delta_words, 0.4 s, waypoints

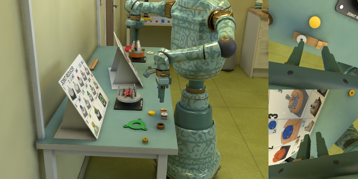R 14 458 1997, 0 100 1, 74 -1 67, 15. L 144 629 1449, 0 100 1, -8 -1 100, 43. Base. Camera 1538, 1 37 93, 100 -2 0

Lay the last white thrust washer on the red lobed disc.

R right 0 L right 19 down 44 near 34 cw 8 B500500500
